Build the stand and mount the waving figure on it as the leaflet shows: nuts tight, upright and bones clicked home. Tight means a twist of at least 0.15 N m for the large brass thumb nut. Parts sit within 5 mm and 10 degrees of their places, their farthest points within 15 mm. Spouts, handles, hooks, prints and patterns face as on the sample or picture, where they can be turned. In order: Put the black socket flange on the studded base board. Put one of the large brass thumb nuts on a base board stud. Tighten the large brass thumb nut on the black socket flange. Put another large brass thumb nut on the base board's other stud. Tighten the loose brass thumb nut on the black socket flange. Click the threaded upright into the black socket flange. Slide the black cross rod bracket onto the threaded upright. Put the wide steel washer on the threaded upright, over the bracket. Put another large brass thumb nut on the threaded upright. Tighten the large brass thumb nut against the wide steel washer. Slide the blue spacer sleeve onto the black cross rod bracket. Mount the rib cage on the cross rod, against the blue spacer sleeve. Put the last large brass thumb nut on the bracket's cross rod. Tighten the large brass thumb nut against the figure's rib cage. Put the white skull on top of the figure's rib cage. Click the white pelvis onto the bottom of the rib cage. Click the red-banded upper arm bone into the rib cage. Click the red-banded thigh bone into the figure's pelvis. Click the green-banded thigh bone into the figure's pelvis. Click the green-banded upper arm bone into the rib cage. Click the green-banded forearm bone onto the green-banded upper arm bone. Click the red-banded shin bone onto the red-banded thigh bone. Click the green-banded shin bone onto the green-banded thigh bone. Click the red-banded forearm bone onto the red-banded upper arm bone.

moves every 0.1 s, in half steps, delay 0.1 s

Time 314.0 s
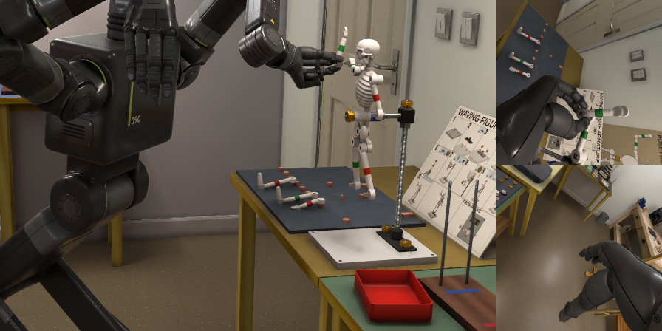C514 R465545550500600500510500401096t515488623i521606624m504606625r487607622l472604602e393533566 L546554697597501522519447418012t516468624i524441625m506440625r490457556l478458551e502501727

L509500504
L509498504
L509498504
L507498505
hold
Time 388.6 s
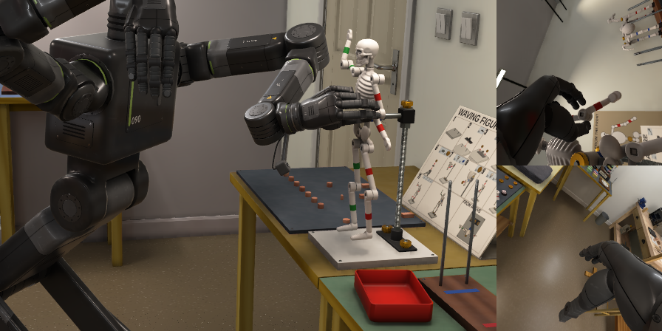C514 R465545550500600500510500401096t515488623i521606624m504606625r487607622l472604602e393533566 L557574650597501524478548585028t515475625i524432625m507432625r490461564l478461557e530549724

L468498476l500500502e498530474
L483498477e500534480
L493498487r500500501e499522488
Le499506494
hold
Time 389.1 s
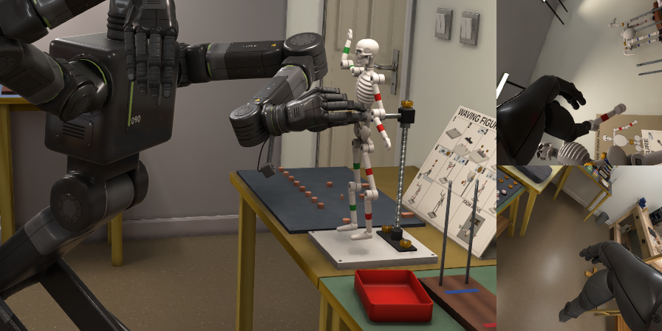C514 R465545550500600500510500401096t515488623i521606624m504606625r487607622l472604602e393533566 L552574644597501525478548585029t515475625i524432625m507432625r490460566l478461559e530554720

hold
hold
L500498502
L503498503
hold
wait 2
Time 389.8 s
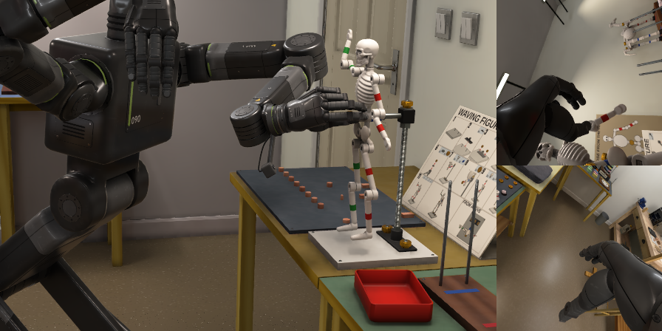C514 R465545550500600500510500401096t515488623i521606624m504606625r487607622l472604602e393533566 L552574644597501524478549585029t515475625i524432625m507432625r490460566l478461560e530554720

L487498495t500505499i500495500m500494500e501518494
L474498485t500510499i500489500m500489500e498534482
L463498471t500515500i500485500m500485500e493548469
L457496464t500516500i500484500m500485500e489552461
L459498462e485552458
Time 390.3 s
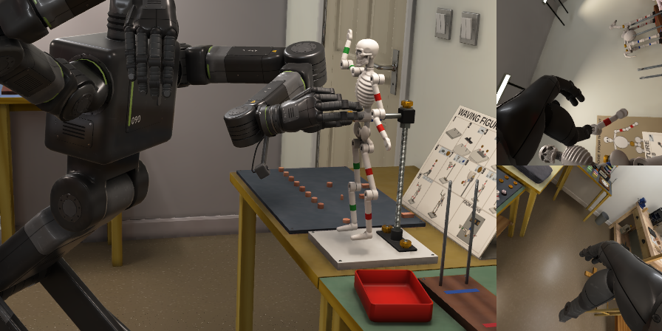C514 R465545550500600500510500401096t515488623i521606624m504606625r487607622l472604602e393533566 L548574641597501524478549585049t515485624i524421625m507421625r490460566l478461560e530560717

L469500462e483544461
L479496468e484532467
L485498477e489522476
L491498488e493512485
hold
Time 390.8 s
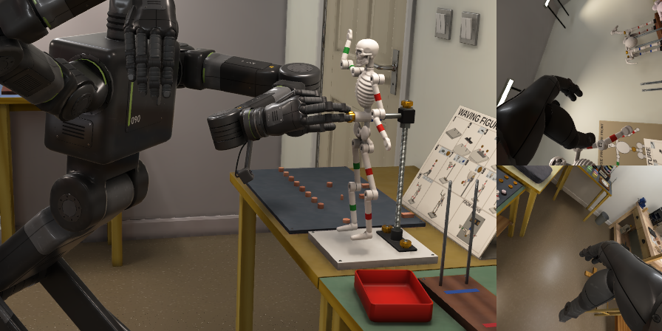C514 R465545550500600500510500401096t515488623i521606624m504606625r487607622l472604602e393533566 L540574631597501525478548585070t515496624i524411625m507411625r490460566l478461560e526570707

hold
hold
hold
hold
hold
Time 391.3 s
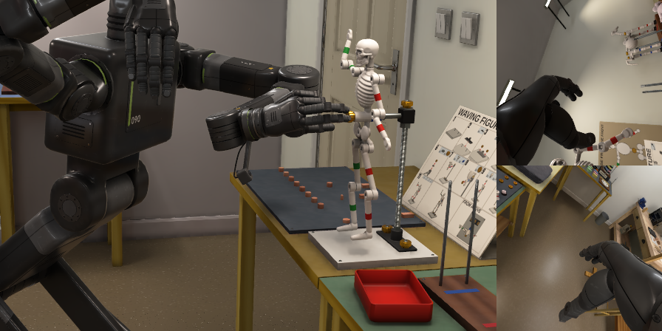C514 R465545550500600500510500401096t515488623i521606624m504606625r487607622l472604602e393533566 L540574631597501524478549585070t515496624i524411625m507411625r490460566l478461560e526571707

hold
hold
hold
hold
hold
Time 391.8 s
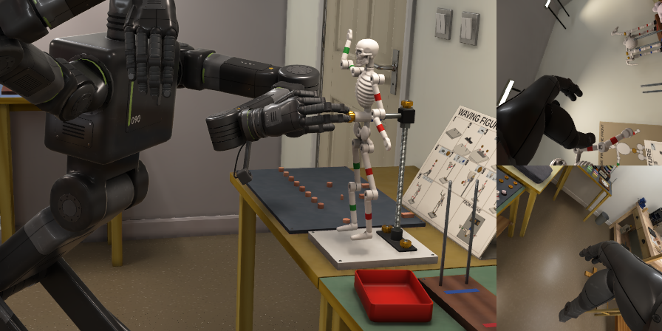C514 R465545550500600500510500401096t515488623i521606624m504606625r487607622l472604602e393533566 L540574631597501524478549585070t515496624i524411625m507411625r490460566l478461560e526571707

done
